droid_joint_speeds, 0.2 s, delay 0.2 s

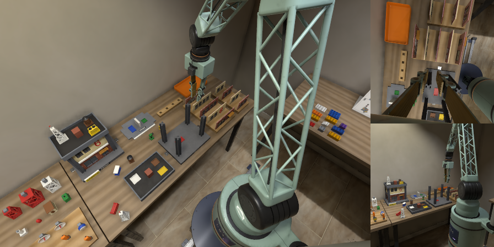R joints 104 21 119 1 40 -116, -114 -592 215, 1 0 -100, -20 98 -1, 30. Torso joints 30. Base. Camera 343 -22 930, -33 -49 -80, -83 55 1

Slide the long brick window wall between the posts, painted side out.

[0.27, 0.23, -0.07, 0.00, -0.16, -0.27, 0.83, 0.000, 0.000, 0.000, 0.00]
